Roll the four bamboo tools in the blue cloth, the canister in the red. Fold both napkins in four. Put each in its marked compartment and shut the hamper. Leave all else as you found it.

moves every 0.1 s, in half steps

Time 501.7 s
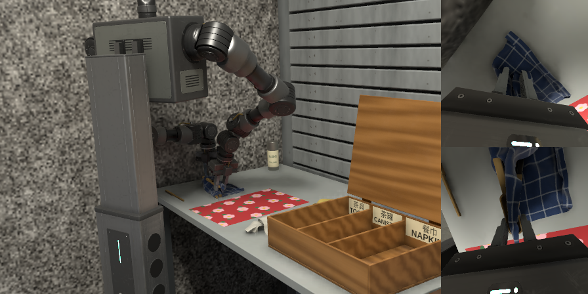C512 R491654757479595523587507549026e552559711 L482655802503600503590499455024e417593755

hold
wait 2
Le508500492
hold
L501500497e514496492
L499494498e511496495
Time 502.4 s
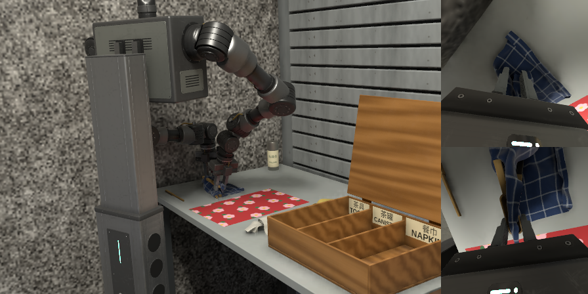C512 R491654757479595523587507549026e552559711 L482655802503600503590499455024e419593754

L499480498e503498501
L497464499502502499500
L497452497500508500500
L496452495500514500500
L498470495501520502500
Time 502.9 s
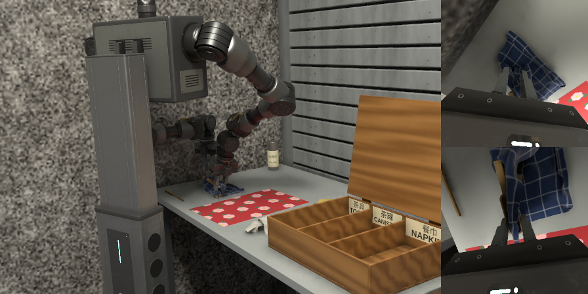C512 R491654757479595523587507549026e552559711 L482646801504600503587499451024e417593756

L497488493501522502500
L499494492500524500500
L497496493500524500500
L497496493500526500500
L498496495500524500500
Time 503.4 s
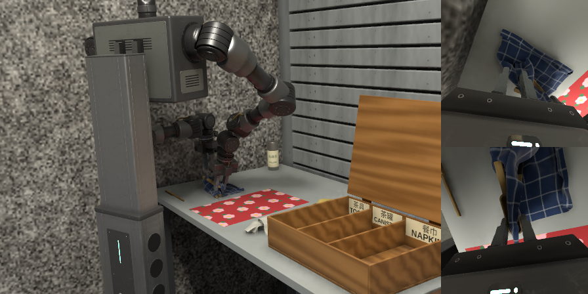C512 R491654757479595523587507549026e552559711 L481643799504600503573499431024e415594755

L499496494500524500500
L499496494500524500500
L499496492500524500500
L497496493500524500500
L497496493500524500500
